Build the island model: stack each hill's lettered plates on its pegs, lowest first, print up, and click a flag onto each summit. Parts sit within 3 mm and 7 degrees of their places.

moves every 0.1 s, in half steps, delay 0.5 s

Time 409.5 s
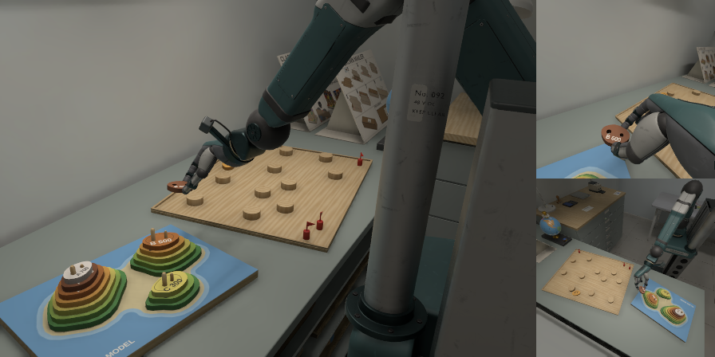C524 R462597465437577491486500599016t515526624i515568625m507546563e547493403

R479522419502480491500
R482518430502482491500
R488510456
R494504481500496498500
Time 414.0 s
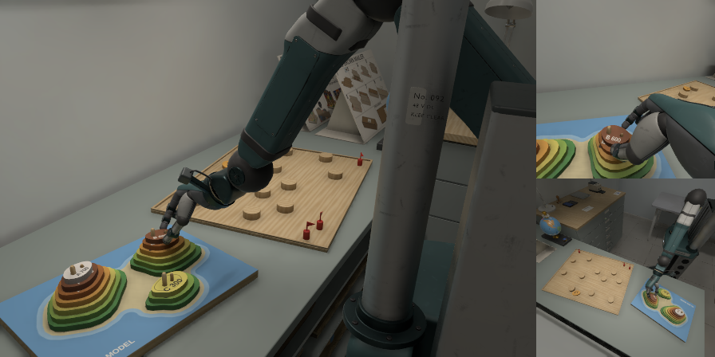C524 R455613446445582483469500595021t514523624i515572626m507546562e536499400

R491472506507492494500
R478446513514484489500m500500501
R457442528525468476500
R438458541537452465500
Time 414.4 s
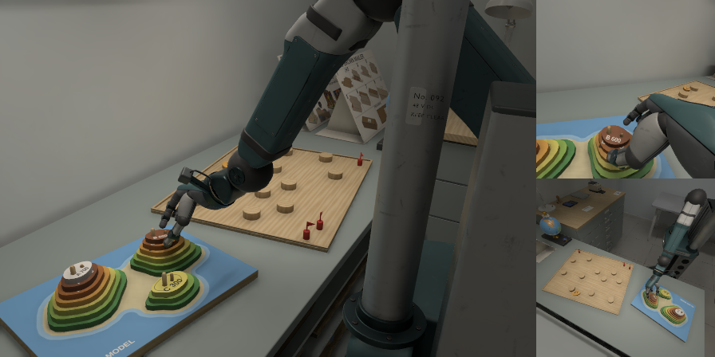C524 R455613446445582483469500595034t515514624i515580626m507545570e537499400

R425476548544442459500
R423486549546440459500
R427492548546438459500
R427496548546436461500
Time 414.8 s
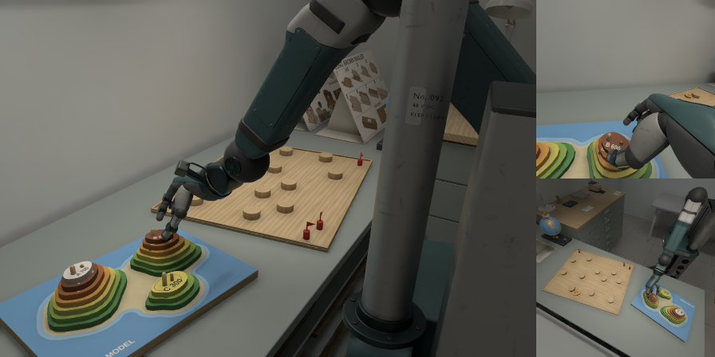C524 R454608447450585484464496593034t515513624i515581626m507544573e538497399

R429500547545436463500
R434500544541440466500
R447500537533450472500
R461498527524464480500
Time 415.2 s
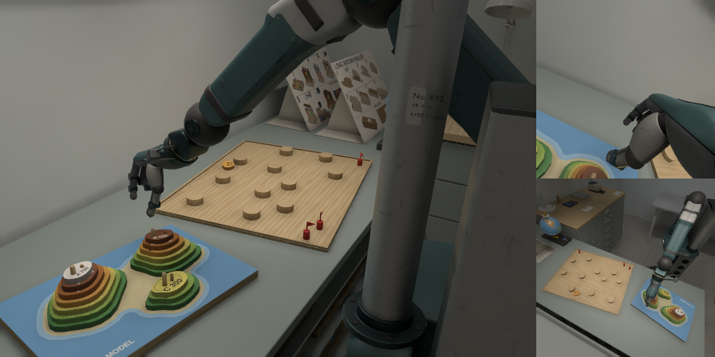C524 R441602457478598497430487570034t515513624i515581626m507544574e533502401

R479498515514480491500
hold
hold
hold
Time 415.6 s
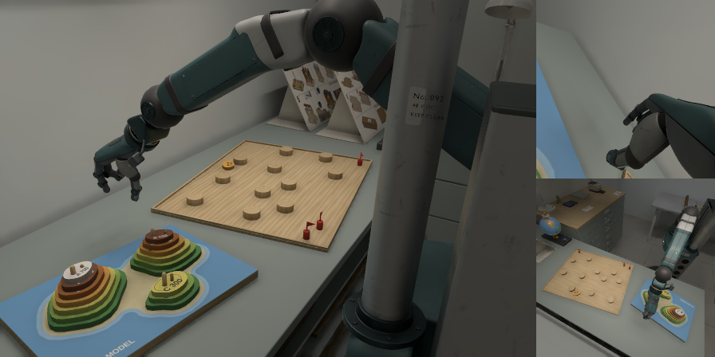C524 R427602467501597523405494530034t515513624i515581626m507544574e524517406

B502500499
B510500495
B523500488
B537499481
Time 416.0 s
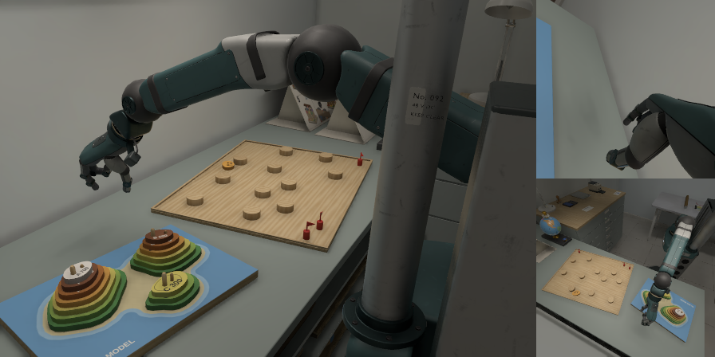C524 R422602471505594535401501513034t515513624i515581626m507544574e520525408

B548499475
R502500501 B556499472
B562498469
B567498465
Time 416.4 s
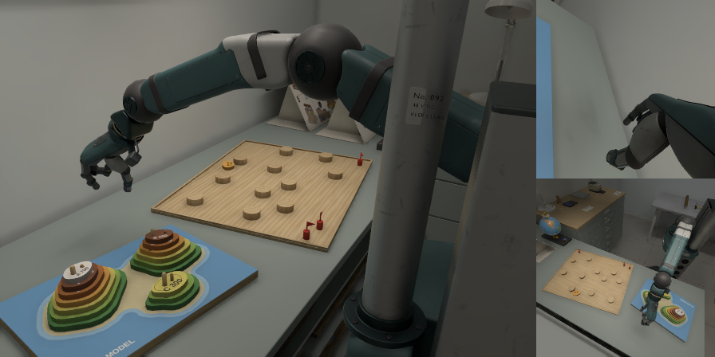C524 R423602473505594535401500513034t515513624i515581626m507544574e521525409

B569498465
B568498467
R500498498 B565498467
B559498470
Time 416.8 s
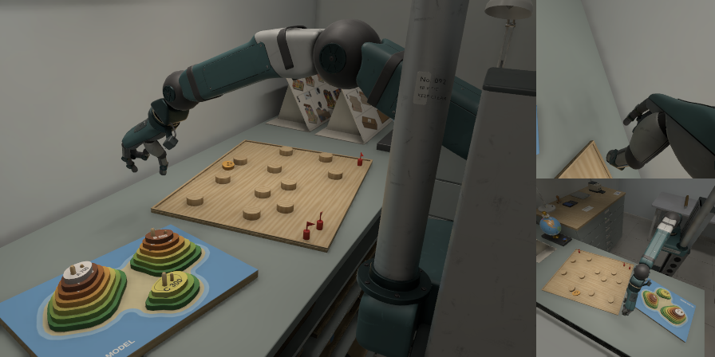C524 R439602499507594535402500519034t515513624i515581626m507544574e532525429

B551498474
B541499479
B530499487
R497500497 B517499493
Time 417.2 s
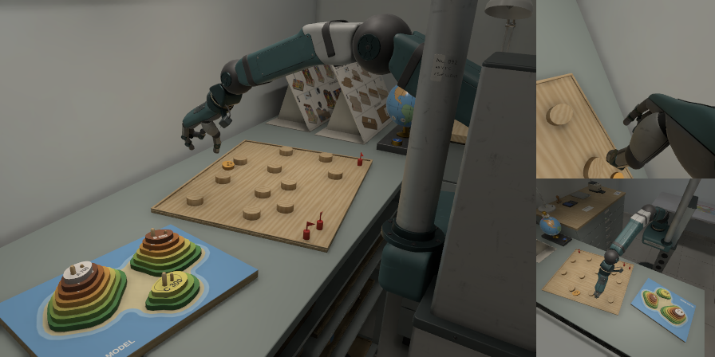C524 R466602537510594534404500529034t515513624i515581626m507544574e552525458

B508500499
B510500508
B521500518
B535500528
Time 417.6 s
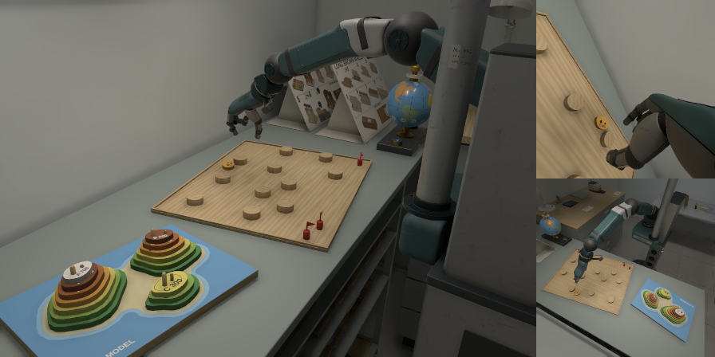C524 R490602566513594532407500537034t515513624i515581626m507544574e570525480

R503500503 B546501538
R498500499500498500500 B556502548
B562503553
R500500500 B567503555
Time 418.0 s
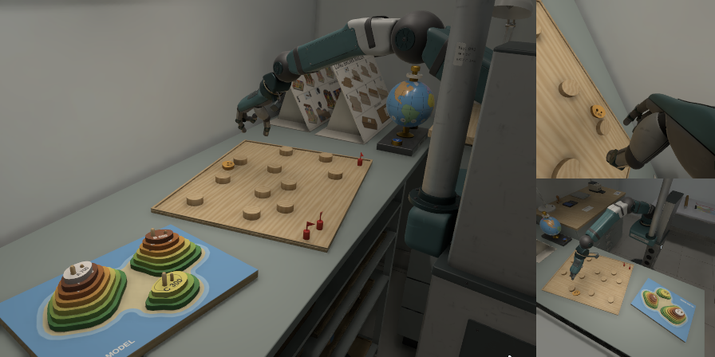C524 R494602570513594533407500537034t515513624i515581626m507544574e573525484

B569503556
B569504556
B565504554
B560503549
